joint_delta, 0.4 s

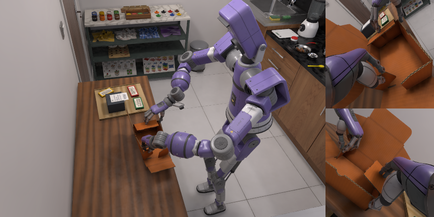R joints 54 47 -79 112 -3 -52 75, 475 -98 920, 33 9 -94, 91 24 34, 78, tips 15 1 124, 21 96 125, 4 92 125, -12 87 122. L joints 70 35 -79 73 89 -41 -46, 538 95 900, 14 1 -99, -34 94 -4, 0, tips 17 -40 124, 28 -52 125, 2 -50 123, -10 -42 56. Torso joints 526. Base. Camera 669 978 2030, -17 -72 -67, -98 20 2

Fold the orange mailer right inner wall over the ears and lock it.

R503499500497504502497497t500501500i500496500m500500500r500501500 L488497475536343556782500t501469484i492516493m504511494r500499499 B500500500
